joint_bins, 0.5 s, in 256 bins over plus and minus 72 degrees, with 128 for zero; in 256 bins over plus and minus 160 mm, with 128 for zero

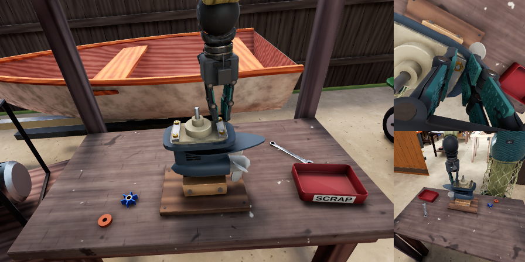R joints 136 17 10 104 -33 -37 0, 741 -269 265, 0 0 -100, 38 -92 0, 19. Torso joints 703. Base. Camera 236 -330 553, 80 20 -56, 20 -98 -7

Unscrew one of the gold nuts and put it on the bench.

130 109 111 128 171 135 200 43 128 128 128 128
